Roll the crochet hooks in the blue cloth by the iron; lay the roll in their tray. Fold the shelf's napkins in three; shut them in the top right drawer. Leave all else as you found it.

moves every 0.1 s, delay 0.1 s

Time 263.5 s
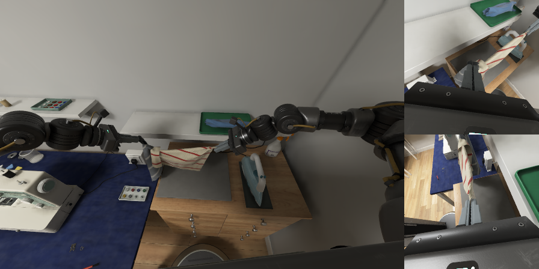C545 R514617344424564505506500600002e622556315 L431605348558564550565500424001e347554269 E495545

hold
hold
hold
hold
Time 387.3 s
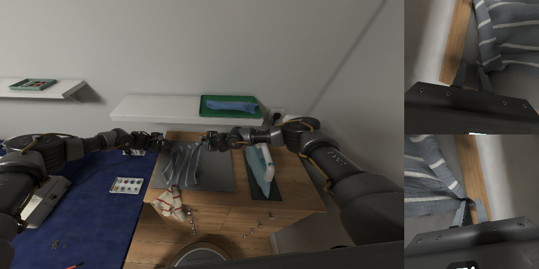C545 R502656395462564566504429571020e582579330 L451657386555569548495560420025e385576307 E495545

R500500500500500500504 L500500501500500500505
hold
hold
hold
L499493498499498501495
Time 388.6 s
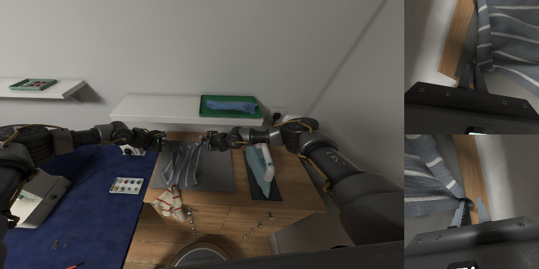C545 R503657396462564566504429571024e582580329 L451650380542577549506551414009e382567308 E495545

R500500500 L512502486497496502500e506499504
L506502491498498501497
hold
hold
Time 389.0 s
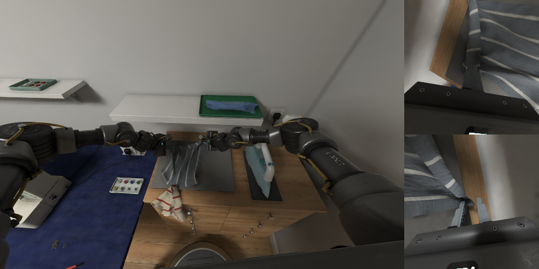C545 R503657396462564566504429571024e581580330 L456651374537580547510547412000e384567309 E495545

R500500500500500500494
hold
R500500500500500500494
hold
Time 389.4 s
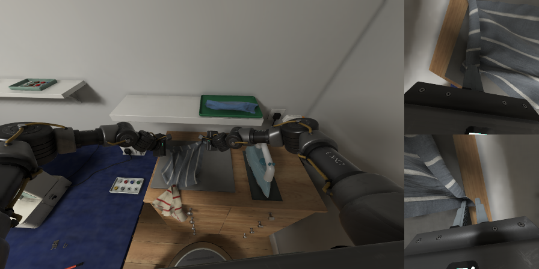C545 R503657397462564566504429571014e582580329 L456651374538580547510547412000e384567309 E495545

R500500500500500500496
hold
R500500499500500500497
hold
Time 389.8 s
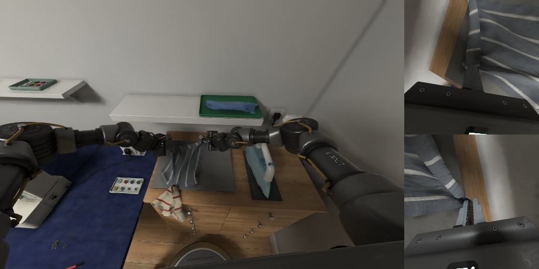C545 R503657397462564566504429571003e582580329 L456651374538580547510547412000e384567309 E495545

R500499500500500500497
hold
hold
hold
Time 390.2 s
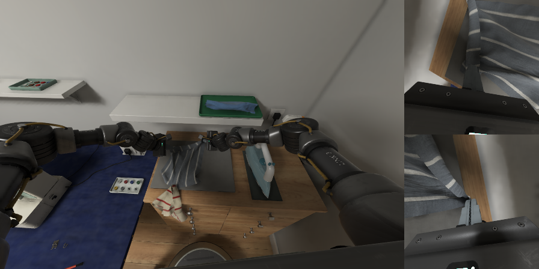C545 R503657397462564566504429571002e582580329 L456651374538580547510547412000e384567309 E495545

L502503500
R500500499500500500504 L504506501
L504509501
L504511501
L503513502
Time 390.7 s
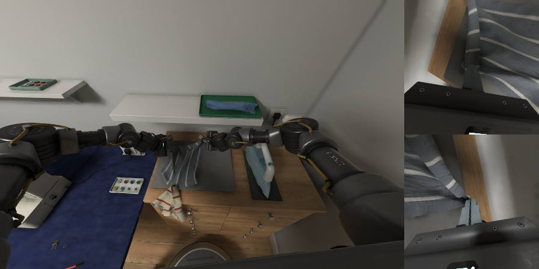C545 R503657396462564566504429571002e582580329 L457653374538580547510547412000e385568309 E495545

L501513503
L500510503501500500500
L499506504
L497503506502500500500
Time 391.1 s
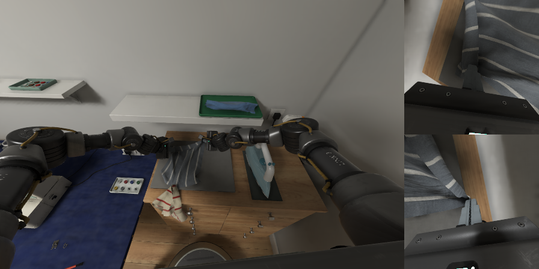C545 R503657396462564566504429571002e582580329 L457659375538580547510547412000e387572310 E495545

L496501509503500500500
L496500511503500501500
L496499513503500501500
L495499515503500500500
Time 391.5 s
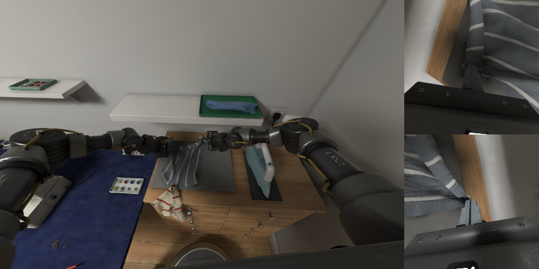C545 R503657396462564566504429571002e582580329 L456659379537578550509550414000e388573310 E495545

L494500515503500500500
R500500500 L495500514503500500500
L496499511
L498499506
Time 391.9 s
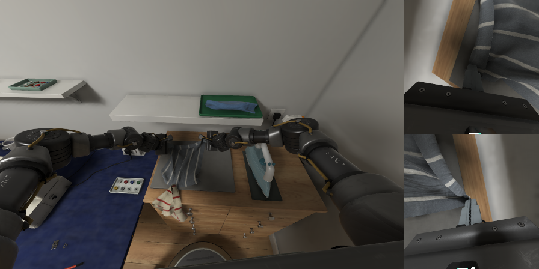C545 R503657396462564566504429571002e582580329 L454659385537576553509554416000e390574310 E495545

hold
hold
L501496499
L501492498
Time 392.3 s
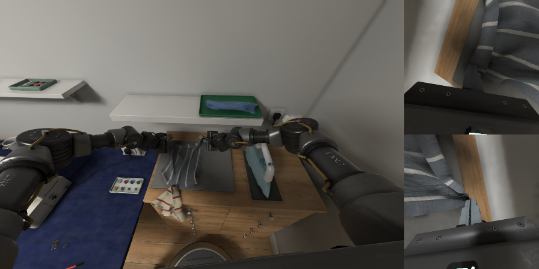C545 R503657396462564566504429571002e582580329 L453659386537576553509554416000e390574311 E495545

L501491497
L500493494
L500496490499500500500
L500500488
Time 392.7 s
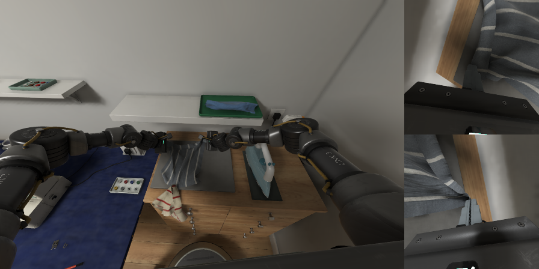C545 R503657396462564566504429571002e581580329 L453656384537576553510554416000e387572310 E495545

L500506492499500500500
L500511497
L500510500500500500500
L500507501501500500500
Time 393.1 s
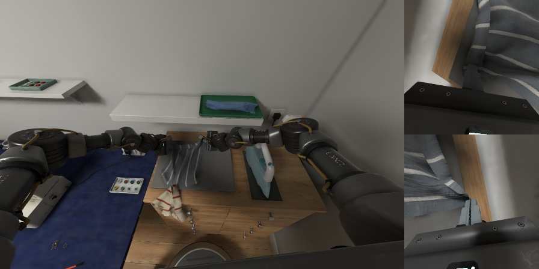C545 R503657396462564566504429571002e582580329 L454659382537577553510553416000e387574309 E495545

L499502503502500500500
L499500505502500500500
L498500507502500501500
L497500510503500501500
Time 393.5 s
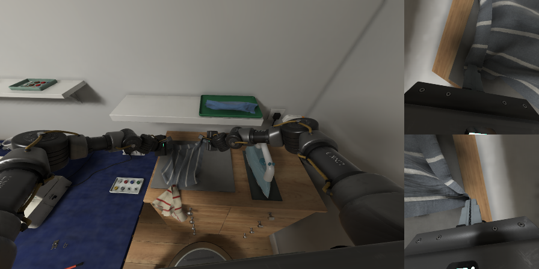C545 R503657397462564566504429571002e582580330 L453660384537575555509555417000e388575309 E495545

L496500513
L495500514502500500500
L495499515503500500500
L494500517503500500500
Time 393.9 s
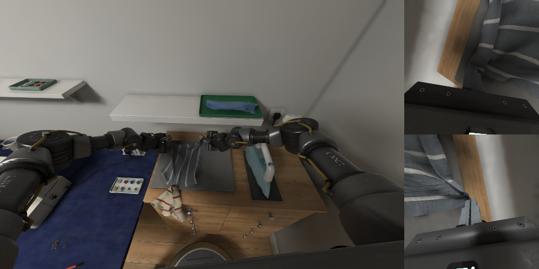C545 R503657396462564566504429571002e582580329 L451660390536573557509558419000e389575310 E495545

L494500518502500500500
L495500519502500500500
L495499516
L496499512502500500500
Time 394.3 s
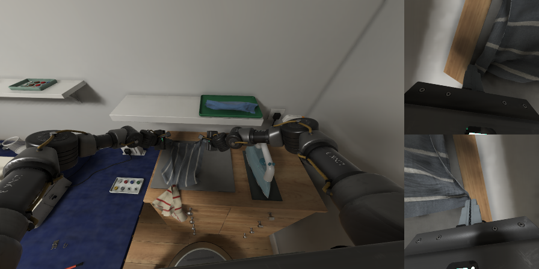C545 R503657396462564566504429571002e581580329 L449660397536572559509561421000e393577312 E495545

L497499507
L499500502
hold
hold
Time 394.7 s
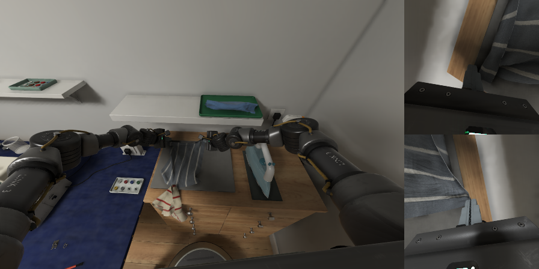C545 R503657396462564566504429571002e582580329 L448659399537571560509562422000e394577312 E495545

hold
L494498500501501501510
L488495499502502501509
L484492497503504500500
L484492494503505500515
